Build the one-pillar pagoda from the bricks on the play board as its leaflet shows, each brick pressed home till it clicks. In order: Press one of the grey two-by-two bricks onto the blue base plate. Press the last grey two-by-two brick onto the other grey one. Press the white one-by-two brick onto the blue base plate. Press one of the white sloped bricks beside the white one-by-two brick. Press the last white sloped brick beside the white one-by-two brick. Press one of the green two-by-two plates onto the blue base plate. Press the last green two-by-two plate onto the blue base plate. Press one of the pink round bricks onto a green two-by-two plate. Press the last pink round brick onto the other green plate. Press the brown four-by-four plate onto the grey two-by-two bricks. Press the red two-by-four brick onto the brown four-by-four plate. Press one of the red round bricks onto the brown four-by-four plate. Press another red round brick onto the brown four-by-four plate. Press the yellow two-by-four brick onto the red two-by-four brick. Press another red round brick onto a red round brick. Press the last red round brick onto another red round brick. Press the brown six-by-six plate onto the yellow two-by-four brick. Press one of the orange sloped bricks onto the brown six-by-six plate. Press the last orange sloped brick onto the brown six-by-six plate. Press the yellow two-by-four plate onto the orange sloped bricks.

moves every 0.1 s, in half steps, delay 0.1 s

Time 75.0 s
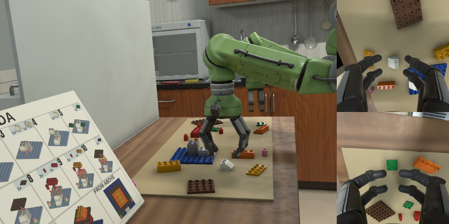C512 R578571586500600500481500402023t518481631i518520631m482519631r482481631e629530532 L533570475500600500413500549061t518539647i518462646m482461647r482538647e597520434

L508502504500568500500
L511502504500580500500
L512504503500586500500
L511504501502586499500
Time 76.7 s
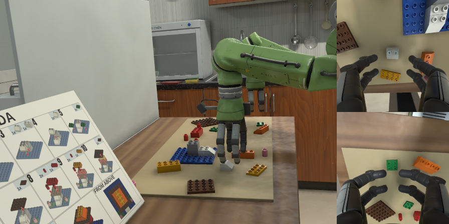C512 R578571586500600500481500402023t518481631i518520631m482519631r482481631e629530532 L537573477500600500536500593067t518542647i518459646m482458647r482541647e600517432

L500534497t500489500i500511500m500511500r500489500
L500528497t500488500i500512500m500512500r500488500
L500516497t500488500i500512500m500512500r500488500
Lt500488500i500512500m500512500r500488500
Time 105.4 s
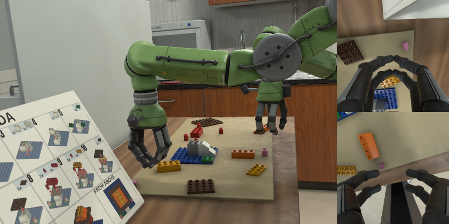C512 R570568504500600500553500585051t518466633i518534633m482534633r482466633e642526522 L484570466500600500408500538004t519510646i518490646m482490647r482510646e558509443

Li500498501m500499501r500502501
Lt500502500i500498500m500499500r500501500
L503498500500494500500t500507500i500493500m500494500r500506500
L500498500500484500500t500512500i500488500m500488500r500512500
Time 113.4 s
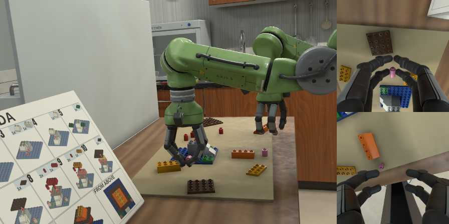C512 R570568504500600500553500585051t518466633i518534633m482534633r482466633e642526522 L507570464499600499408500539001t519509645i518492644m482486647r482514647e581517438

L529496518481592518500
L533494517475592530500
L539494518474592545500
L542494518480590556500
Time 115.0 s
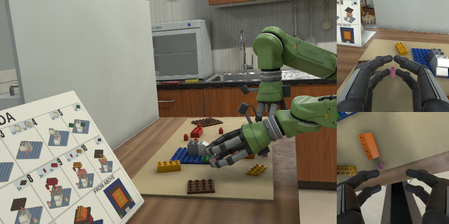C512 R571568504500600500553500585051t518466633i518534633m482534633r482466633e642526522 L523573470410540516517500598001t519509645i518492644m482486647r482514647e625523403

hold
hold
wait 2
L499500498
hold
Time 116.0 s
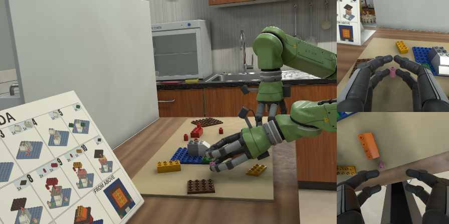C512 R571568504500600500553500585051t518466633i518534633m482534633r482466633e642526522 L523574470409539516517500598001t519509645i518492644m482486647r482514647e625523404

L507510499
L507506499
L507502499
L507502499
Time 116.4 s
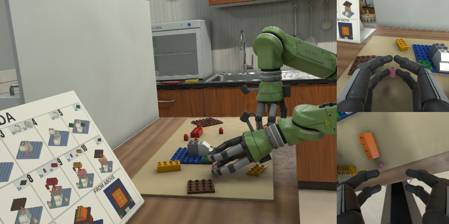C512 R571568504500600500553500585051t518466633i518534633m482534633r482466633e642526522 L524576470409539516518500598001t519509645i518492644m482486647r482514647e625523403

hold
hold
hold
hold
L503502500
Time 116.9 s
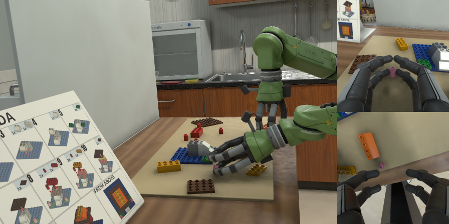C512 R571568504500600500553500585051t518466633i518534633m482534633r482466633e642526522 L525576470409539516518500598001t519509645i518492644m482486647r482514647e625523403

L504502499
L506502498
L504502499
L503502500
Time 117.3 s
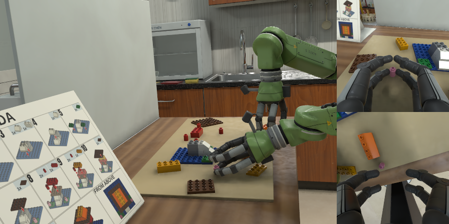C512 R571568504500600500553500585051t518466633i518534633m482534633r482466633e642526522 L526576470409539516518500598001t519509645i518492644m482487647r482514647e625523402

hold
hold
hold
Lt500502500i500498500m500506497r500494497
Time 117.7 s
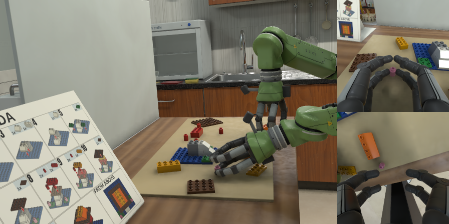C512 R571568504500600500553500585051t518466633i518534633m482534633r482466633e642526522 L526577470409539516518500598001t519509645i518492644m482487647r482514647e625523402

Lt500507501i500493501m500499499r500500499
Lt500513502i500487502m500492500r500507500
Lt500512501i500487502m500490500r500510500
Lr500509500
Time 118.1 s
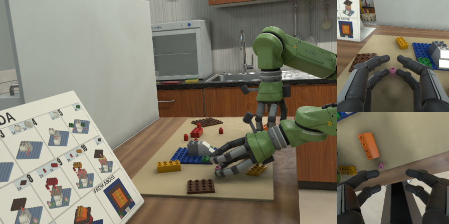C512 R571568504500600500553500585051t518466633i518534633m482534633r482466633e642526522 L526577470409539516518500598026t519522646i518479646m482479646r482521647e625523402

Lt500503500i500495501r500505500
hold
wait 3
L503496500
L503490500
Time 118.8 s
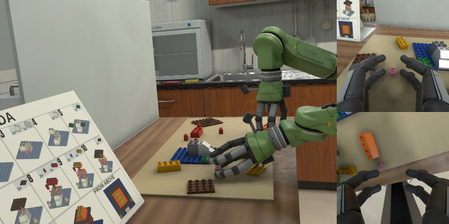C512 R571568504500600500553500585051t518466633i518534633m482534633r482466633e642526522 L526577470409539516518500598031t519523646i518476647m482476646r482524647e625523402

L500486500498500497500
L497484500498500491500
L496478501498500481500
L494474499494500469500
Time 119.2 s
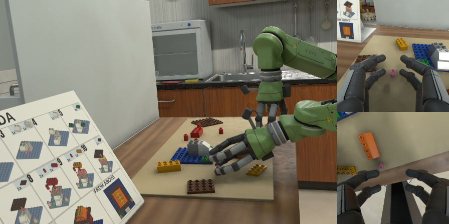C512 R571568504500600500553500585051t518466633i518534633m482534633r482466633e642526522 L525574470412544516517500598031t519523646i518476647m482476646r482524647e626522402

L491470502491500456500
L488470504490500445500
L488476507489500437500
L488484507487500434500
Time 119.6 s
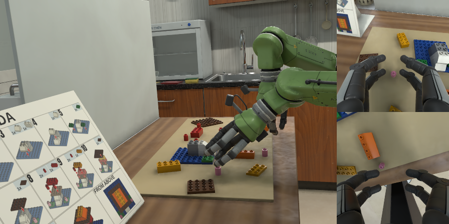C512 R571568504500600500553500585051t518466633i518534633m482534633r482466633e642526522 L524569470432572512517500599031t519523646i518476647m482476646r482524647e622521414

L488492504487502434500
L488498501488500436500
L490502503489500440500
L491502502490500447500
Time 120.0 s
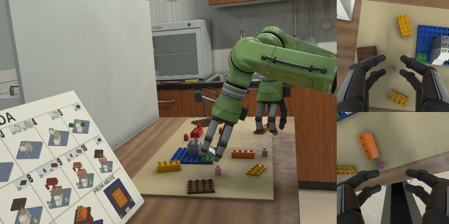C512 R570568504500600500553500585051t518466633i518534633m482534633r482466633e642526522 L522568471473596505518500598031t519523646i518476647m482476646r482524647e602519430

L494502499491498459500
L497502500495498474500
L502500499497498487500
L503500498498500494500
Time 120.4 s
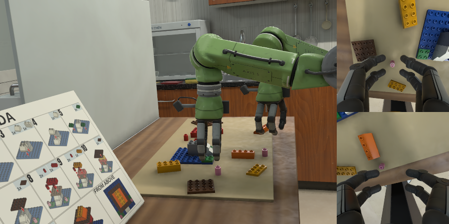C512 R570568504500600500553500585051t518466633i518534633m482534633r482466633e642526522 L522569471499600500518500598031t519523646i518476647m482476646r482524647e591515436

L502500499499500498500
hold
hold
L509500498t500506500i500494500m500494500r500506500
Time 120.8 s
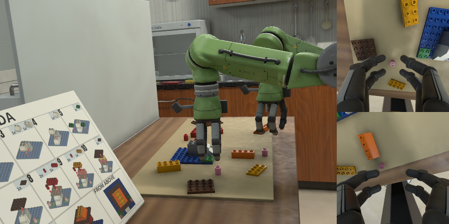C512 R570568504500600500553500585051t518466633i518534633m482534633r482466633e642526522 L522569471500600500518500598031t519523646i518476647m482476646r482524647e590515436

L518504497500498500500t500511500i500490500m500490500r500510500
L531510494500494500500t500509500
L539514492500494500500
L534512494500496500500
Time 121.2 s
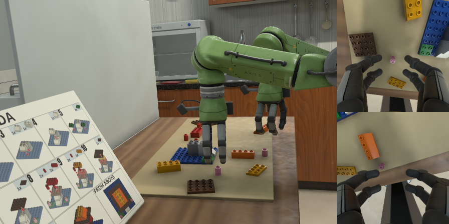C512 R570568504500600500553500585051t518466633i518534633m482534633r482466633e642526522 L527571469500600500515500599050t519533646i518467647m482467646r482533647e595517434

L522510496500496500500
L512506499
hold
hold
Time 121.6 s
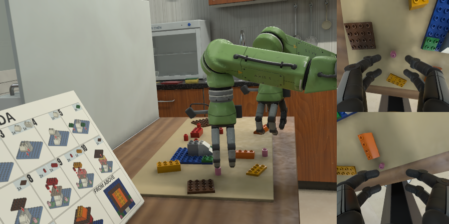C512 R570568504500600500553500585051t518466633i518534633m482534633r482466633e642526522 L530573469500600500513500599051t519534646i518466647m482466646r482534647e598517432

hold
L502510499t500498500i500503500m500502500r500497500
L504522499t500495500i500505500m500505500r500495500
L504522499i500505500r500495500
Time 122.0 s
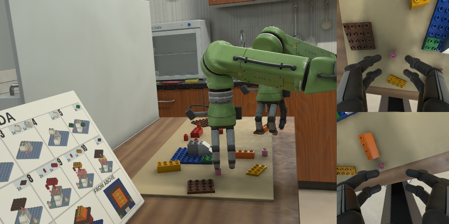C512 R570568504500600500553500585051t518466633i518534633m482534633r482466633e642526522 L530575469500600500513500599047t519532646i518469647m482468646r482532647e598518432

L503516500t500495500i500506500m500505500r500495500
L502512499t500495500m500505500r500495500
L502508499t500499500i500502500m500501500r500498500
L502502499501500502500t500493498i500512497m500511498r500489497
